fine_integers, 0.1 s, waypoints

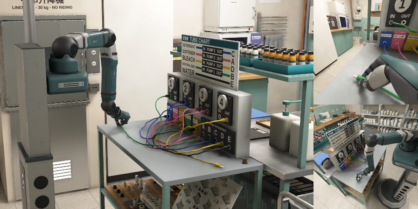R 444 359 20, 1 63 -77, 100 -2 0, 3, tips 16 34 125, 16 59 126, 7 45 63. Camera -392 -2022 707, 40 89 -22, 91 -41 0
44398,35905,2001,-18403,-18135,-6589,271,1583,3421,12458,1555,5925,12585,673,4457,6326

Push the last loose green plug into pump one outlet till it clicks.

44302,35444,5960,-18440,-18110,-6613,0,1692,4837,12026,1788,4436,12067,670,4480,6317
